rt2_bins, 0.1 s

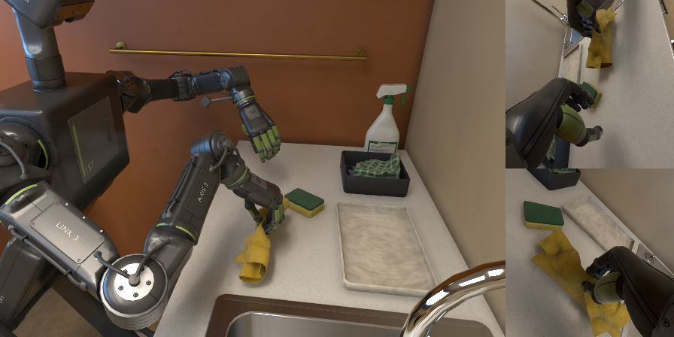R 465 -2 985, -2 6 -100, 98 22 -1, 0, tips 17 44 122, 21 58 125, 4 56 124, -12 53 122, -28 55 109. L 428 267 1030, 23 13 -96, -50 87 -1, 41, tips 15 -19 124, 21 -75 125, 4 -75 126, -12 -76 121, -28 -78 109. Base. Camera 538 -699 1483, -12 88 -46, 99 14 0

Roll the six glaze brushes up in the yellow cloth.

0 128 128 129 128 126 128 254 128 128 128 128 128 128 128 128 128 128 127 128 128 128 128 128 128 128 128 128 128 145 128 128 128 128 128 128 128 128 128 128 128 128 128 128 128 128 128 128
